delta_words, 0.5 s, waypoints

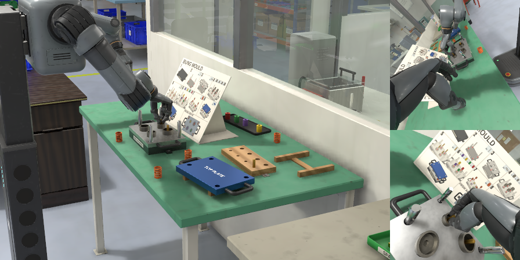R -144 746 2266, 3 100 2, 74 -4 67, 0, tips 17 35 123, 24 55 125, 6 49 122, -14 43 56. L -333 636 2512, 0 100 0, -64 0 77, 61, tips 17 -8 124, 27 -85 125, 6 -86 125, -13 -40 67. Base. Camera 828, 0 33 94, 100 1 0

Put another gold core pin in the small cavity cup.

R up 1 open 7t500496499i500503499m500503500r500500500 L right 0 close 1t500500500i500500500r500500500 B500500500
